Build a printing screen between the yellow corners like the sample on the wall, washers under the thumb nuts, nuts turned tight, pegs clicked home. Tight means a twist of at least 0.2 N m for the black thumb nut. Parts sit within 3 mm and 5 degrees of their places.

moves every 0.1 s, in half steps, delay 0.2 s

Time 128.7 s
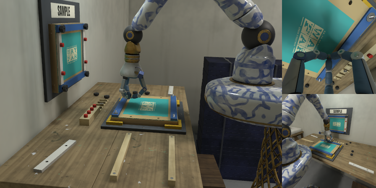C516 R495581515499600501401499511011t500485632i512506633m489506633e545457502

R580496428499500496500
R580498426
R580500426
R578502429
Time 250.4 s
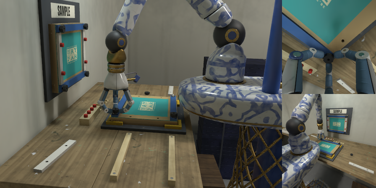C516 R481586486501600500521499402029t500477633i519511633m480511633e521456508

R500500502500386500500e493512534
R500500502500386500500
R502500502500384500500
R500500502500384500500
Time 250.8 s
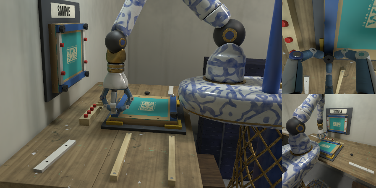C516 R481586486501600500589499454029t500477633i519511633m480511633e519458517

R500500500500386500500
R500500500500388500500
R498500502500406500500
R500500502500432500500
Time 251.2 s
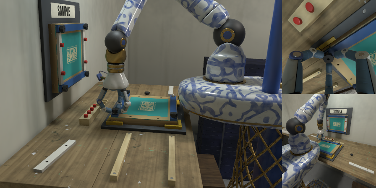C516 R481586486501600500592499539029t500477633i519511633m480511633e518462525

R500498500500462500500
hold
hold
Rt500500499
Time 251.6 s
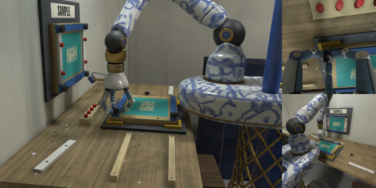C516 R481586486501600500567499574029t500477633i519511633m480511633e517465530

Rt500503499i498499500m503499500
R500500500500502500500t500505500i496498500m505498500
R500500500500506500500t500501500i496497500
R502500500500514500500t500499500i496497500m505497500
R502500500500524500500t500500499i499500499m501499499
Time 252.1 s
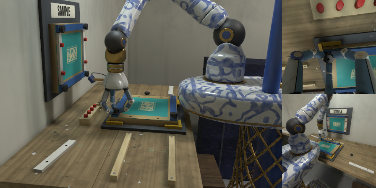C516 R481586486501600500568499573024t500479633i517510633m483510633e517465530

R500500500500546500500t500505498i495498497m504497497
R500500500500570500500t500508496i491496494m508495494
R502500500500594500500i491496494m508494494
R502500500500608500500t500507496i490496494m509493493
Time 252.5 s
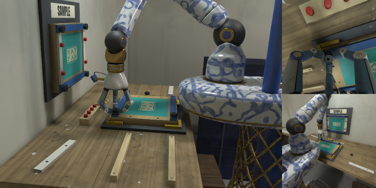C516 R481586486501600500585499552022t500479633i516508632m485510633e517464528

R502498500500614500500t500508496i489496494m510493493
R500498500500614500500i489495493m510492492
R500498500500614500500
R500500498500614500500
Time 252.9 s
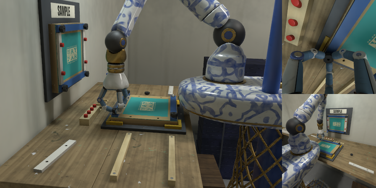C516 R481586486501600500597499474021t500480632i515508632m485509632e518460521

R500500498500614500500
R500498498500614500500
R500498498500614500500
R500500500500614500500
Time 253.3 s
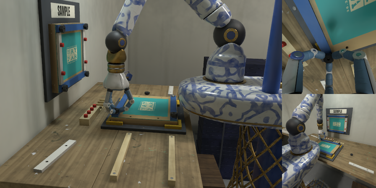C516 R481586486501600499542499409021t500480632i515508632m485509632e520457512

R498500500500614500500
R498500500500614500500
R498500500500614500500
R500500500500614500500
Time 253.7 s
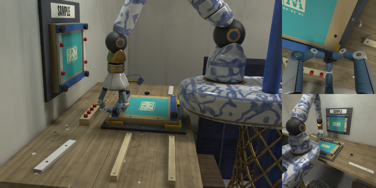C516 R481586486500600500468500405021t500480632i515508632m485509632e521455503

R500500500500614500500
R500500502500614500500
R500500502500614500500
R500500502500614500500
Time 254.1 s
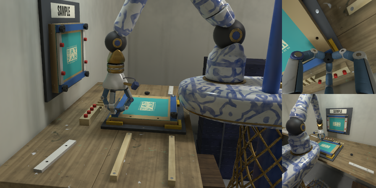C516 R480586486500600501404501473021t500480632i515508632m485509632e523454495

R500500502500614500500
R500500502500614502500i488496493m510492493
R502500502500614502500
R502500502500612500500
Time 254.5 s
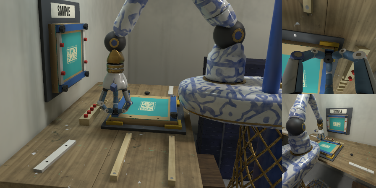C516 R480586487501600501418500557021t500480632i515508632m485509632e524455487

R502500502500612500500
R502500500502614500500
R502500500502614500500e511516450
R502500500500614500500
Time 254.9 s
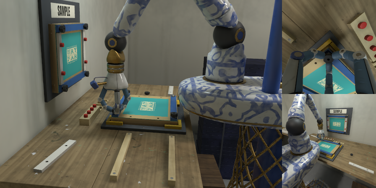C516 R480586487501600501490499599021t500480632i515508632m485509632e526456479

R502500500500614500500
R502500500502614500500
R502500500502614500500
R502500498500614500500
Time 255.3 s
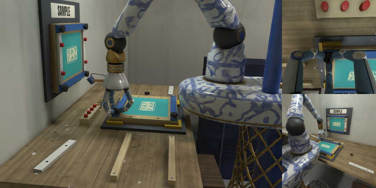C516 R481586487501600501569499572021t500480632i515508632m484509632e528459470

R500500498500614500500
R500500498502610500500
R500500498502592500500
R500500500500568500500
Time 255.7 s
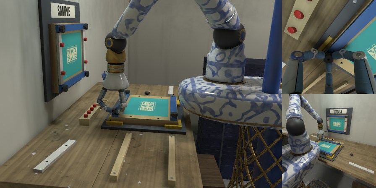C516 R481586487501600500600499494021t500481632i515508632m484509632e530464462

R500500500500538500500
hold
R500500500500502500500
hold
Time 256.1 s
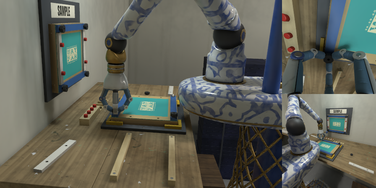C516 R481586487501600501588500453021t500480632i515508632m485509632e531467457

R500500500500498500500t500506497i491497495m508493495
R500500500500492500500t500502499i497499498m503498498
R500500500500482500500t500499500i501500500m500501500
R500500500500460500500t500499500i501500500m499501500e497496507
R500500500500438500500t500498500i502501500m499501500
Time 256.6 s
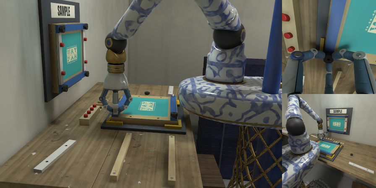C516 R481586487501600501589500454021t500480632i515509632m484509633e531467457

R500500500500416500500t500498500i502501500m498501500
R500500502500398500500t500498500i502501500
R500500502500392500500
R500500502500390500500i502501500m499501500
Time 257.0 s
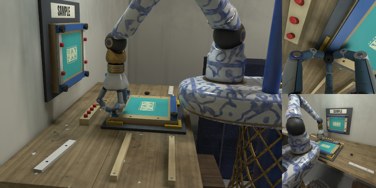C516 R481586487501600501600499498026t500478633i517510632m482510633e530464460

R498498500500390500500
R498498500500390500500
R498500500500390500500t500501500
R500500500500392500500
